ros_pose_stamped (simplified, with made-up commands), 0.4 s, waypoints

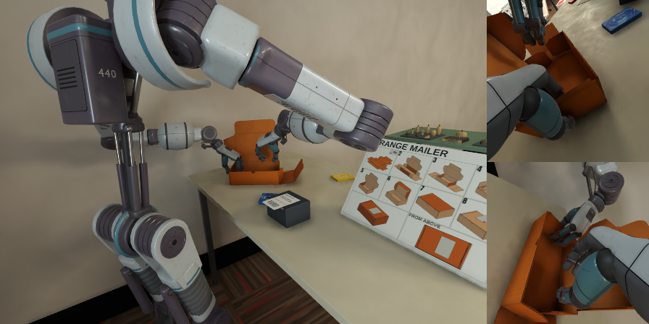R 651 -65 124, 42 12 -90, -10 99 9, 35, tips 22 30 153, 30 86 155, 6 86 154. L 611 132 30, 2 1 -100, -35 94 1, 3, tips 22 -48 151, 29 -72 154, 6 -73 153. Base. Camera -433 -581 481, 82 50 -29, 50 -86 -9
right_pose: {position: {x: 0.6512, y: -0.0653, z: 0.1245}, orientation: {x: -0.037, y: 0.974, z: 0.054, w: 0.216}}
right_gripper: {position: 0.0355}
right_thumb: {thumb_x: 0.0217, thumb_y: 0.0299, thumb_z: 0.1532}
right_index: {index_x: 0.0302, index_y: 0.0860, index_z: 0.1547}
right_middle: {middle_x: 0.0061, middle_y: 0.0856, middle_z: 0.1543}
left_pose: {position: {x: 0.6112, y: 0.1317, z: 0.0297}, orientation: {x: -0.178, y: 0.984, z: 0.005, w: 0.011}}
left_gripper: {position: 0.0034}
left_thumb: {thumb_x: 0.0217, thumb_y: -0.0485, thumb_z: 0.1507}
left_index: {index_x: 0.0289, index_y: -0.0719, index_z: 0.1540}
left_middle: {middle_x: 0.0060, middle_y: -0.0727, middle_z: 0.1529}
base: {forward: 0.0000, left: 0.0000, turn_left: 0.000}

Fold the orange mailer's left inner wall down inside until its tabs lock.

right_pose: {position: {x: 0.6030, y: -0.0341, z: 0.1273}, orientation: {x: 0.109, y: 0.973, z: 0.084, w: 0.183}}
right_gripper: {position: 0.0401}
right_thumb: {thumb_x: 0.0217, thumb_y: 0.0264, thumb_z: 0.1532}
right_index: {index_x: 0.0302, index_y: 0.0895, index_z: 0.1547}
right_middle: {middle_x: 0.0061, middle_y: 0.0896, middle_z: 0.1543}
left_pose: {position: {x: 0.6103, y: 0.1316, z: 0.0272}, orientation: {x: -0.178, y: 0.984, z: 0.003, w: 0.013}}
left_gripper: {position: 0.0000}
left_thumb: {thumb_x: 0.0252, thumb_y: -0.0685, thumb_z: 0.1432}
left_index: {index_x: 0.0288, index_y: -0.0531, index_z: 0.1463}
left_middle: {middle_x: 0.0070, middle_y: -0.0606, middle_z: 0.1469}
base: {forward: 0.0000, left: 0.0001, turn_left: 0.001}
